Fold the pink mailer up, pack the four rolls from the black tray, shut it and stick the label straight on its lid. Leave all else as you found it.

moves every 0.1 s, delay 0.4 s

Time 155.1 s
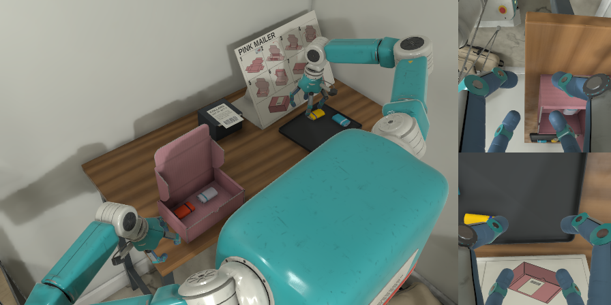C544 R570731549497600502400497506072t500457623i543500623m500543623r458500623e623656501 L458735410535588531406533510050t500532623i532500623m500469623r468500623e419683324

hold
hold
R500499500500500500500
hold
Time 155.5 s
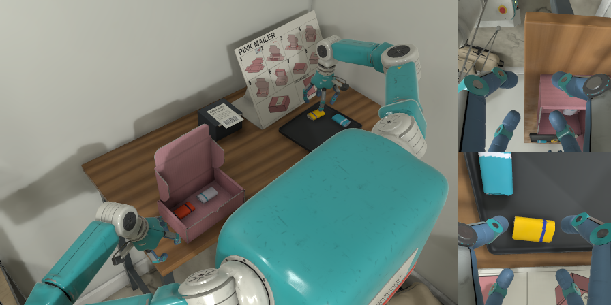C544 R583740563500600500400500506072t500457623i543500623m500543623r458500623e618664503 L458735410535588531406533510050t500532623i532500623m500469623r468500623e419683324

R500505500500499500500
R499518500
R499527499500499500500
R499528499
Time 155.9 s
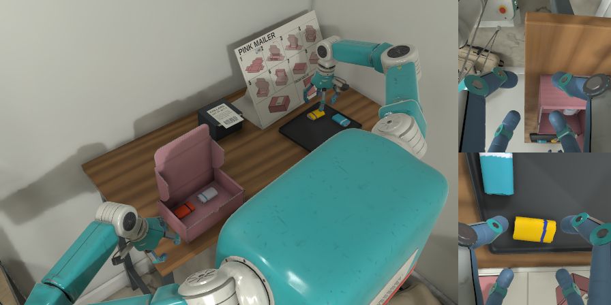C544 R582740563500600500400500506072t500457623i543500623m500543623r458500623e618664503 L458735410535588531406533510050t500532623i532500623m500469623r468500623e419683324

R500522499
R500518499
R500512500
R501505500
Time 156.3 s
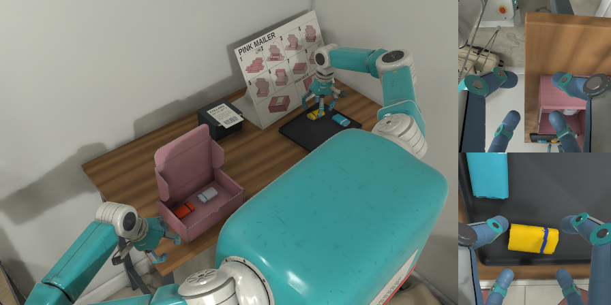C544 R582749563500600500400500505072t500457623i543500623m500543623r458500623e616668504 L458735410535588531406533510050t500532623i532500623m500469623r468500623e419683324

hold
Rt500504500i496500500m500496500r504500500
Rt500512500i488500500m500488500r512500500
Rt500512500
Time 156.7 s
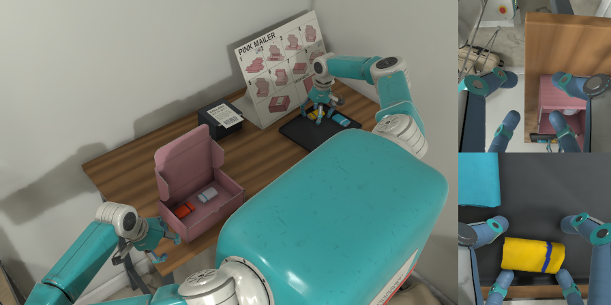C544 R582756563500600500400500505072t500457623i543500623m500543623r458500623e613673504 L458735410535588531406533510050t500532623i532500623m500469623r468500623e419683324

Rt500512500i488500500m500488500r512500500
Rt500513500i488500500m500488500r512500500
Rt500500499i488500500m500501500r499500500
Rt500504498i498500499m500496498r505500498
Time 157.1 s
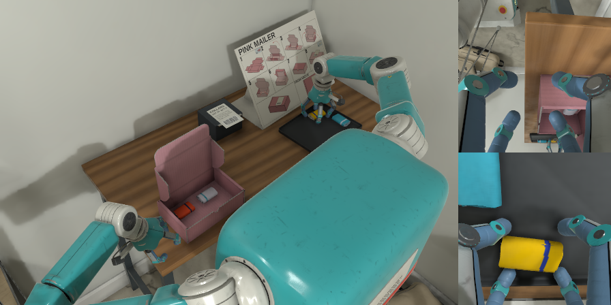C544 R582756563500600500400500505060t500463623i537500623m500537623r463500623e613673504 L458735410535588531406533510050t500532623i532500623m500469623r468500623e419683324

Rt500509497i493500497m500488496r512500496
Rt500513496i490500495m500482494r520500493
Rt500514496i487500495m499480494r521500493
Rm499482494r521500493
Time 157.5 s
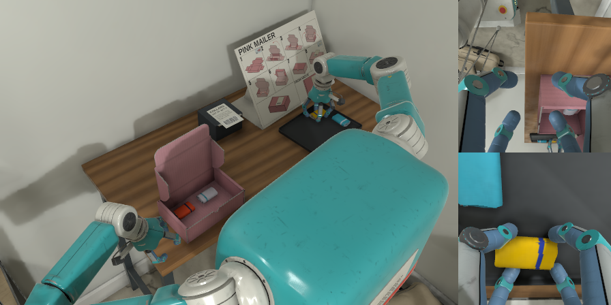C544 R582755563500600500400500505053t500467624i527500624m500533624r467500624e613673504 L458735410535588531406533510050t500532623i532500623m500469623r468500623e419683324

Ri490500496m499482494
Rm499482494r519500494
Rm498482494
Rm498482494
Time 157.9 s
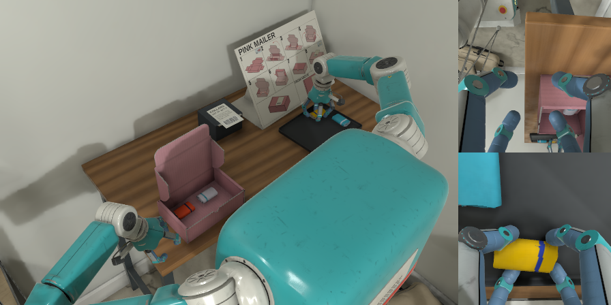C544 R582756563500600500400500505047t500470623i524500622m500531623r469500623e613673504 L458735410535588531406533510050t500532623i532500623m500469623r468500623e419683324

R500497499m498482494
R500483499m498482494
R500464499m497482494r521501493
R499446497m497482494e514468498
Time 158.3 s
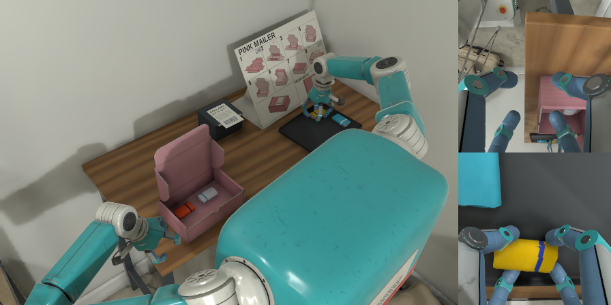C544 R582756563500600500400500505047t500471623i524500622m500530623r469500623e613673504 L458735410535588531406533510050t500532623i532500623m500469623r468500623e419683324

R495440491i490501496m497482494r521501493e516465496
R482456473500500501500i490501496m496482494r520501493e517471494
R468478455501500501500i491501496m496482494r520501493
R461495445502500501500i491501496m496482494r520501493
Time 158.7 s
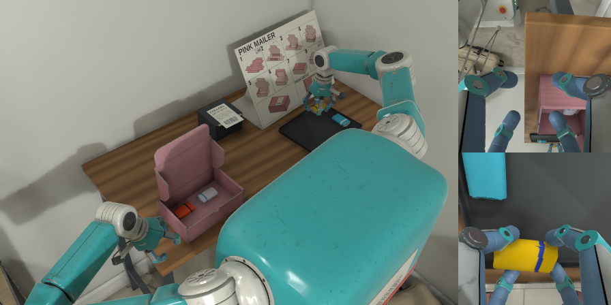C544 R582746563500600500400500505047t500471623i524500622m500530623r469500623e615669503 L458735410535588531406533510050t500532623i532500623m500469623r468500623e419683324

R459498444502500502500i491501497m496482494r520501493
R459500443502500503500i491501497m496482494r520501493
R459501443502500503500i491501497m496482494r520501493
R458501443502500503500i491501497m496482494r520501493e485502506
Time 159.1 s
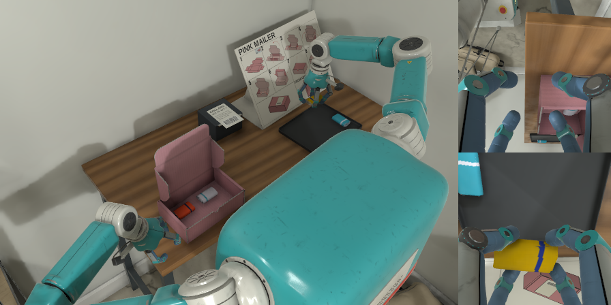C544 R572731549499600502400499505047t500471623i524500622m500530623r469500623e623657501 L458735410535588531406533510050t500532623i532500623m500469623r468500623e419683324

R459500444502500503500i492501497m495482494r521501493e480502507
R460501444502501502500t499511496i492501497m495482494r521501493
R461501445502501502500i492501497m495482493r520501492
R459499445502500503500i492501497m495482493r520501493
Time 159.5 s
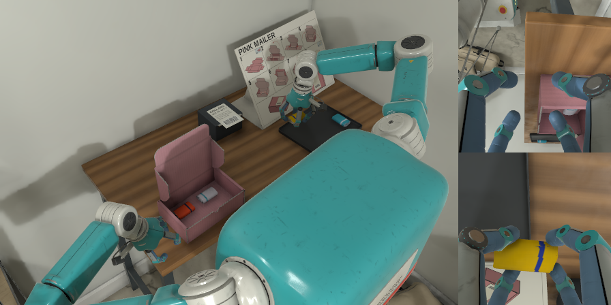C544 R554731526495600506400495504047t500471623i524500622m500530623r469500623e623655501 L458735410535588531406533510050t500532623i532500623m500469623r468500623e419683324

R460501444502500502500i492501497m495482493r520501492
R460501445502500502500i492501497m495482493r520501492
R458500446502500503500i493501497m495482493r520501492
R455501448502501503500i493501497m495482494r520501493
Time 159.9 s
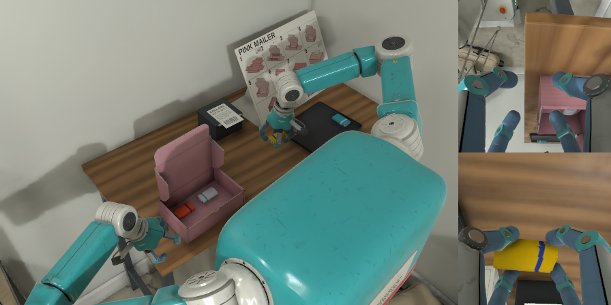C544 R535732502491599510401491505047t500470623i524500622m500530623r469500623e612658504 L458735410535588531406533510050t500532623i532500623m500469623r468500623e418684324

R452501452502501502500t499511496i493501497m494482494r520501493e432511487
R450502453i493501498m494482494r520501493
R449502455i493501498m494482494r520501493
R449503455i493501498m494482494r520501493
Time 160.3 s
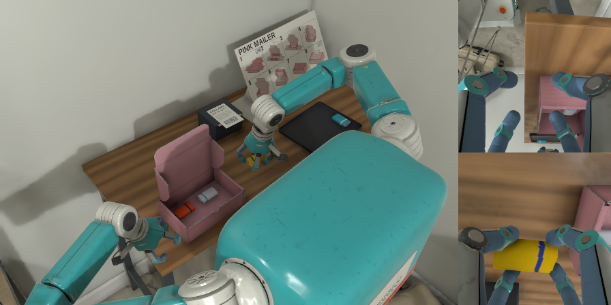C544 R517733478487598514401487504047t500470623i524500622m500530622r469500623e589665506 L458735410535588531406533510050t500532623i532500623m500469623r468500623e418684324

R449502456t499511497i493501498m494482494r520501493
R455505468495499496500t499511497i493501498m494482494r520501493
R463509482490499491500t499511497i493501498m494482494r520501493
R475519490485500488500i493501498m494482494r520501493
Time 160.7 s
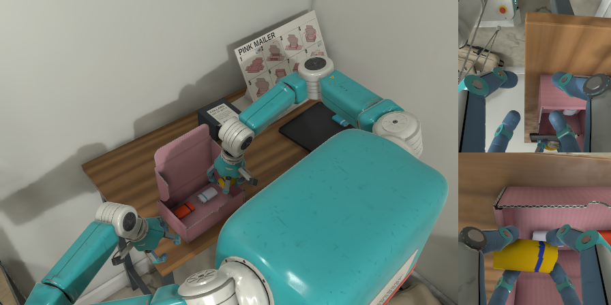C544 R495734459487598515401486505047t500470623i524500622m500530623r469500623e561670498 L458736410535588531406533510050t500532623i532500623m500469623r468500623e419683324

R486528491483500486500i493501497m494482493r520501492
R495530493487500489500i493501497m494482493r520501492
R501528496493500494500i493501497m494482493r520501492
R503523499497500498500i494501498m494482494r520501493
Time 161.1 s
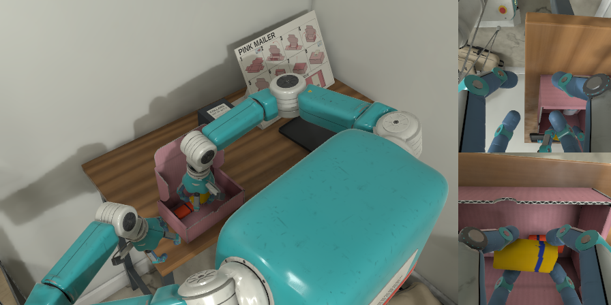C544 R477738446496600505400496505047t500470623i524500622m500530623r469500623e541674484 L458735410535588531406533510050t500532623i532500623m500469623r468500623e419683324

R501517500t499509497i495501498m497487496r515501495
R500509500t500503499i498500499m498495499r505500499
Rt500499500i501500500m500501500r499500500
Rt500498500i502500500m500502500r498500500
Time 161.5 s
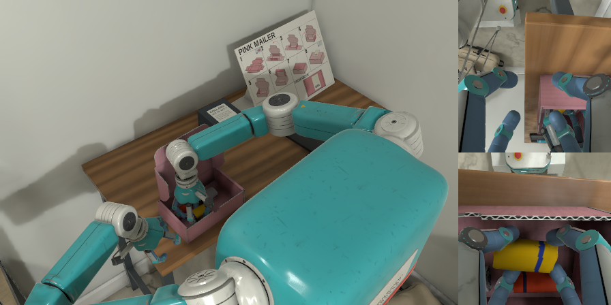C544 R476751443511599488401511505047t500470623i524500622m500530622r469500623e537684476 L458735410535588531406533510050t500532623i532500623m500469623r468500623e419683324

R501499500t500497500i503500500m500503500r498500500
Rt500496500i505500500m500504500r497500500
Rt500495500i509500501m500504500r496500500
Rr495500500
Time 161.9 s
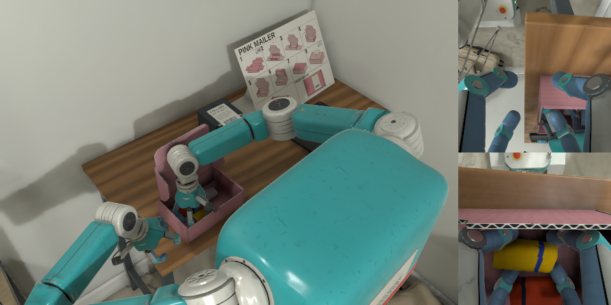C544 R476755443510599488401511505050t500469623i525500622m500532623r467500623e537687475 L458735410535588531406533510050t500532623i532500623m500469623r468500623e419683324

Rt500499500i506500501
Rr496500500
Rr496500500
Ri501500500
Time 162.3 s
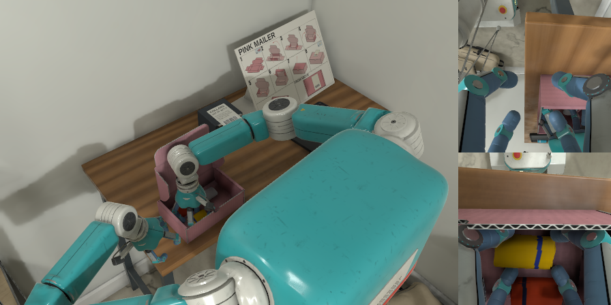C544 R476755443510599488401511505059t500464623i532500623m500536623r465500623e537687475 L458735410535588531406533510050t500532623i532500623m500469623r468500623e419683324

hold
Rr498500501
hold
R500496500t500498500i502500500m500502500r496500501
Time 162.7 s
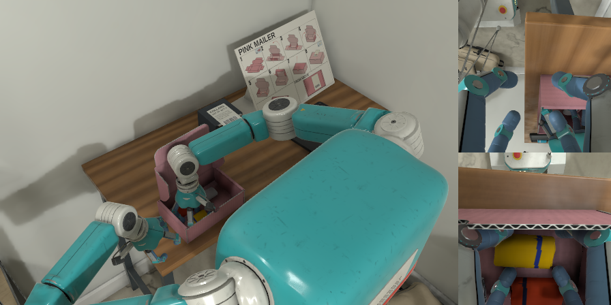C544 R476755444510599488401511505060t500464623i536500623m500537623r462500623e537687475 L458735410535588531406533510050t500532623i532500623m500469623r468500623e419683324

R500481500502500501500e501487506
R500464501504500503500i502500500r499500500e501477511
R503458504509500508500r502500500e506472517
R509462508513500512500
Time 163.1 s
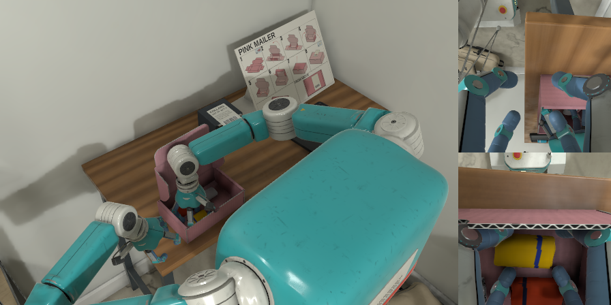C544 R476755444510599489401511505060t500464623i536500623m500537623r461500623e537687475 L458735410535588531406533510050t500532623i532500623m500469623r468500623e419683324

R522471511516500514500r503500500
R534481513515500513500t500495500i505500500m500505500r497500499
R541489521509500508500t500487500i513500500m500513500r488500499
R543494529t500480500i520500500m500520500r481500500
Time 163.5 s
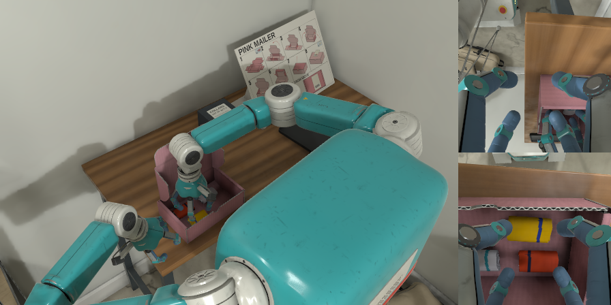C544 R476741445502600498400502505063t500462623i538500623m500538623r459500624e538678480 L458735410535588531406533510050t500532623i532500623m500469623r468500623e419683324

R543496533m500516500
R542496533500500500500e547491524
R542496533e550489521
R543496535500502499500e554490518
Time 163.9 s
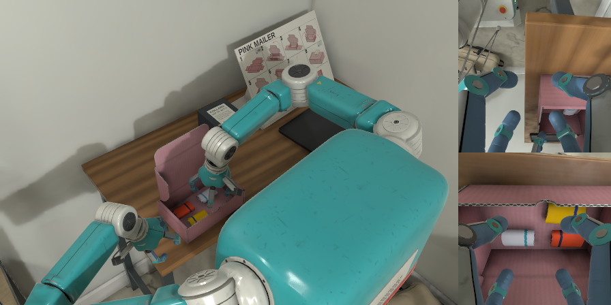C544 R490734454486598515401485504079t500454623i545500623m500546623r454500623e549671491 L458735410535588531406533510050t500532623i532500623m500469623r468500623e419683324

R546496539498511499500e557490513
R548497543497522500500
R549498545496527500500
R550498546496527500500
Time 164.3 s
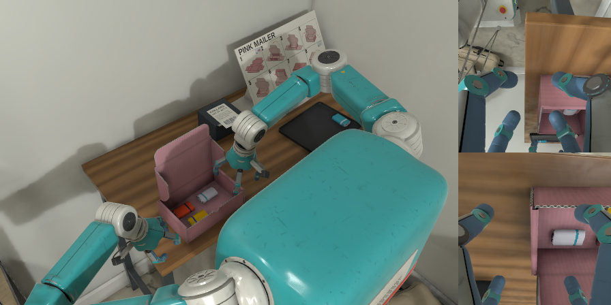C544 R508733469486598516401485505104t500441623i558500623m500558623r442500623e570667502 L458735410535588531406533510050t500532623i532500623m500469623r468500623e419683324

R549498545496527500500
R549498546496527500500
R549498547496527500500
R549498547497527500500e542481484
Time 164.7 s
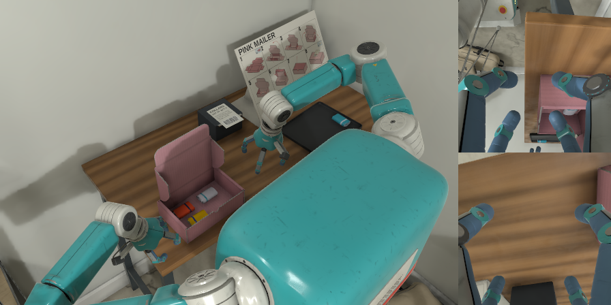C544 R529732488491599514408486536104t500441623i558500623m500558623r442500623e596663506 L458735410535588531406533510050t500532623i532500623m500469623r468500623e419683324

R550498547497527500500
R549497547496527501500
R550497548496527500500
R550498548496527500500
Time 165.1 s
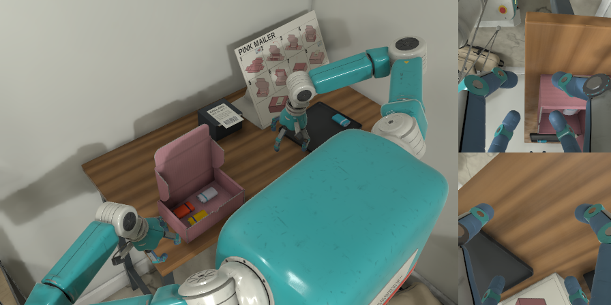C544 R550732508495599511429489570104t500441623i558500623m500558623r442500623e620657502 L458735410535588531406533510050t500532623i532500623m500469623r468500623e419683324

R550500547496527500500
R550504546497527500500
R547516543497527500500
R540526538497525500500
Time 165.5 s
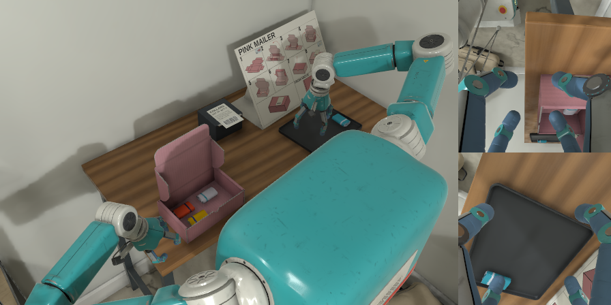C544 R572731528499600507463493593104t500441623i558500623m500558623r442500623e633652496 L458735410535588531406533510050t500532623i532500623m500469623r468500623e419683324

R525520523498516500500
R509507508
hold
hold
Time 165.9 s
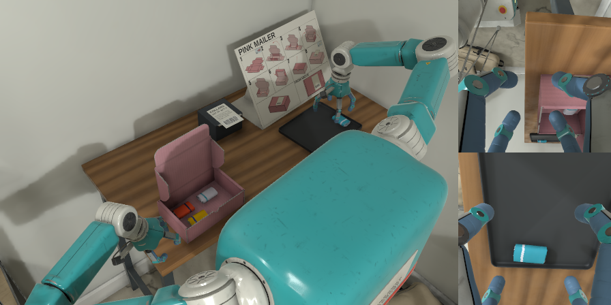C544 R593736547500600501502499600104t500441623i558500623m500558623r442500623e635653494 L458735410535588531406533510050t500532623i532500623m500469623r468500623e419683324

R501512498500499500500
R501525497500498500500e495509504
R501529497e494511504
R501524498e495512504
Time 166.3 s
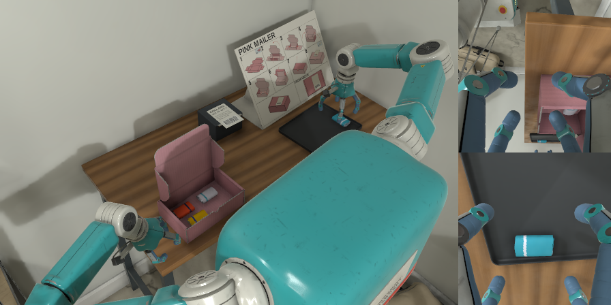C544 R597740551500600500511500599104t500441623i558500623m500558623r442500623e634657496 L458735410535588531406533510050t500532623i532500623m500469623r468500623e419683324

R500521498e495511504
R500515499
R500508500
hold
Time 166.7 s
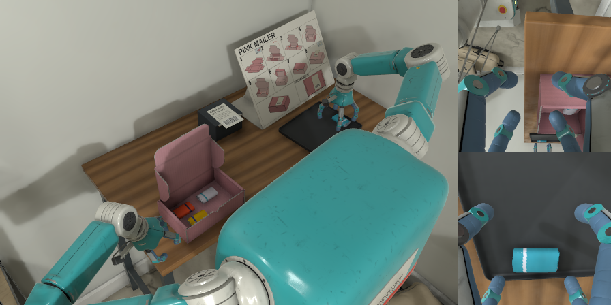C544 R597750550500600500510500600104t500441623i558500623m500558623r442500623e632660497 L458735410535588531406533510050t500532623i532500623m500469623r468500623e419683324

hold
Rt500505500i496500500m500495500r504500500
Rt500513500i488500500m500488500r511500500
Ri488500500m500488500r512500500
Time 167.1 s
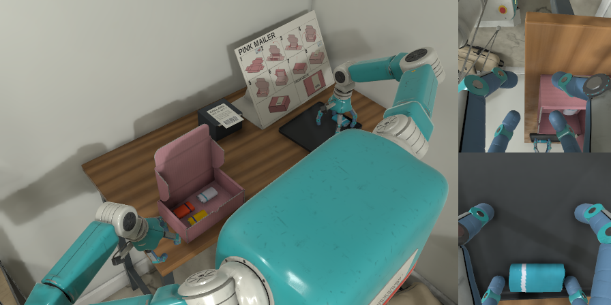C544 R597755550500600500510500600104t500441623i558500623m500558623r442500623e630663498 L458735410535588531406533510050t500532623i532500623m500469623r468500623e419683324

Rt500508500i488500500m500488500r512500500
Rt500504500i490500500m500495500r512500500
Rt500503500i495500500m500501500r499500500
Rt500505500i496500500m500501500r499500500
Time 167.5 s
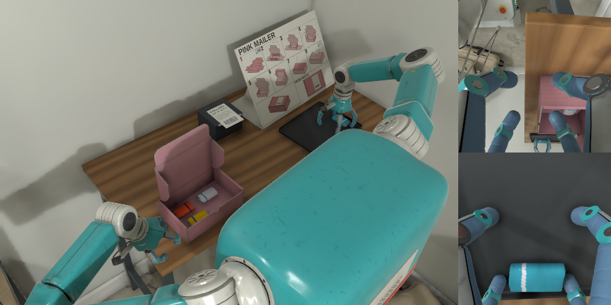C544 R597755550500600500510500600089t500449623i552500623m500551623r446500623e630663498 L458735410535588531406533510050t500532623i532500623m500469623r468500623e419683324

Rt500495500m500498500r502500500
Rt500498500i493500499m500491500r509500500
Rt500502499i487500497m500485498r515500499
Rt500509499i484500496m500480497r520500498
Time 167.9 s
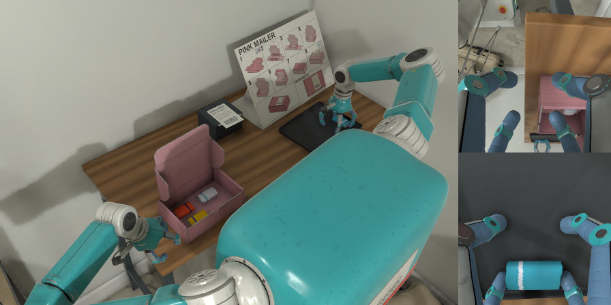C544 R597755550500600500510500600080t500455623i542500623m500548623r450500623e630663498 L458735410535588531406533510050t500532623i532500623m500469623r468500623e419683324

Rt500508499r520500498
hold
Ri498500500r519500498
Rt500498501i515500504m500495500r510500500
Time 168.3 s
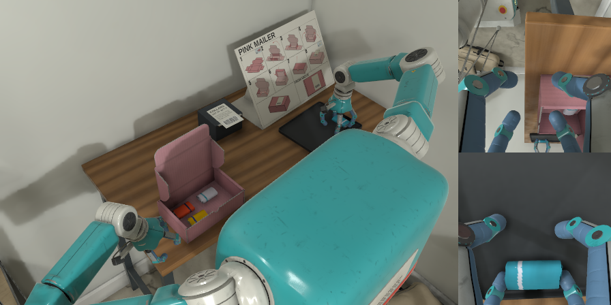C544 R597755550500600500510500600076t500456623i533500622m500545623r451500623e630663498 L458735410535588531406533510050t500532623i532500623m500469623r468500623e419683324

Rt500498501m500494500r511500500
Rm500493501r513500500
Rm500491500r515500500
Rm500489500r516500499
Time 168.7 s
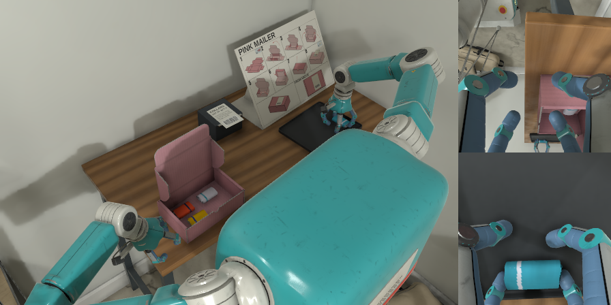C544 R597755550500600500510500600069t500462622i525500620m500544623r451500623e630663498 L458735410535588531406533510050t500532623i532500623m500469623r468500623e419683324

Rm500487499r517500499
R500497499m500486499r518500498
R500483499m500485499r520500498
R500465499m500483498r520500498
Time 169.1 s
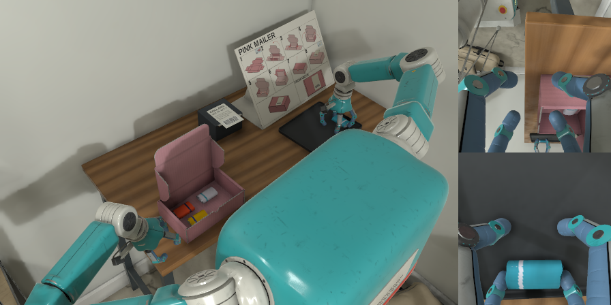C544 R597755550500600500510500600073t500460623i539500623m500547624r452500623e630663498 L458735410535588531406533510050t500532623i532500623m500469623r468500623e419683324

R498446497m500481498r521500497
R493439491500498500500m500480497r521500497
R477456475500489500500m500478497r522500496
R461480457500479500500m500477496r523500496
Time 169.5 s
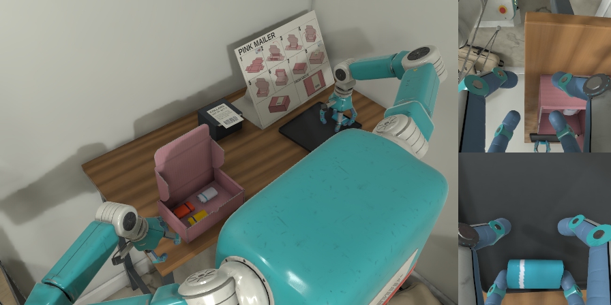C544 R597751550500600500510500600074t500460623i539500623m500547624r454500624e631662498 L458735410535588531406533510050t500532623i532500623m500469623r468500623e419683324

R454495449500473500500m500476496r524500495
R452499447500470500500m500475495r525500495
R452501448499469500500m500473494r526500494e484503510
R452501447499468500500m500472494r527500494
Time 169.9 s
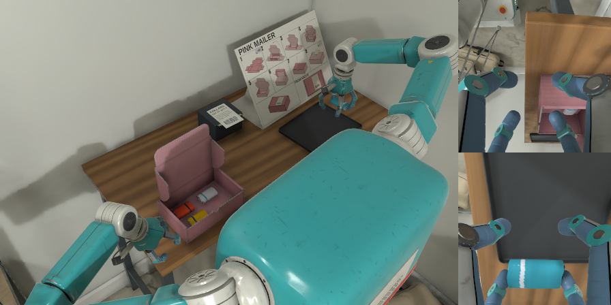C544 R590731543500600500499500600074t500460623i539500623m500547624r455500624e636651494 L458735410535588531406533510050t500532623i532500623m500469623r468500623e419683324

R452500448500468500500m500471493r528500493
R452500448500469500500m500470493r529500493
R452500448500469500500m500469492r530500492
R452501447500468500500m500468492
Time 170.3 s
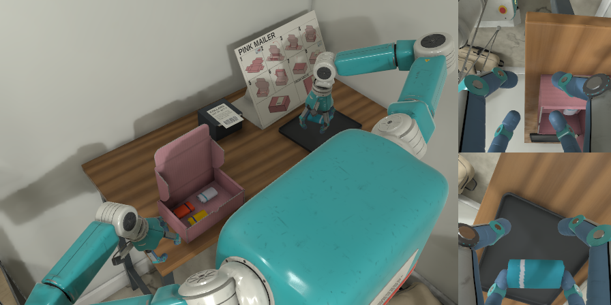C544 R569731520500600500455500589073t500460623i539500623m500547624r455500624e633651495 L459735410535588531406533510050t500532623i532500623m500469623r468500623e419683324

R452501448500468500500m500467491r531500491
R453500449499469500500m500466491r532500491e440514510
R452500449499469500500m500465490r533500490e435511505
R451501450500471501500m500464489r534500490
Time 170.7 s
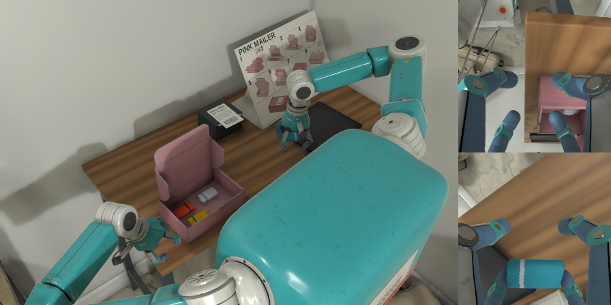C544 R548732498500600501419500559073t500460623i539500623m500546623r455500624e620657502 L458735410535588531406533510050t500532623i532500623m500469623r468500623e419683324

R450502451500482501500m500463489
R448503451500494500500m500462488r535500489
R447503452r536500488
R451504457m500461487r537500488
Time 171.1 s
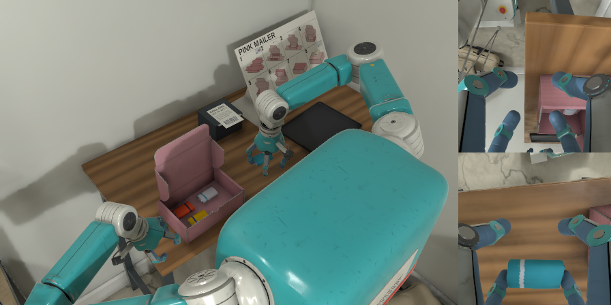C544 R526733476500600500401500516073t500460623i539500623m500546623r455500623e594663507 L458735410535588531406533510050t500532623i532500623m500469623r468500623e419683324

R468514475m500460487
R486524494r538500487
R498529502m500459486
R500529501m500458486r539500487e500515497
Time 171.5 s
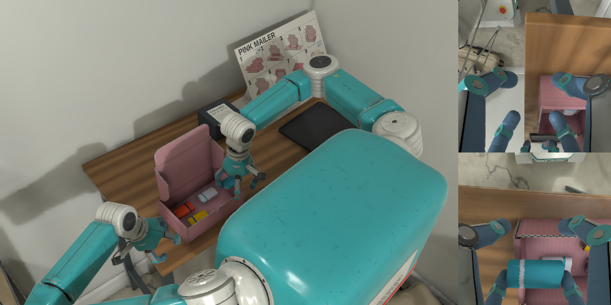C544 R504734455501600500400501506073t500460623i539500623m500546623r455500623e564670500 L458735410535588531406533510050t500532623i532500623m500469623r468500623e419683324

R500526500e500512497
R501521500r540500486
R501516500
R501513499t500494500i507500500m500463489r536500489
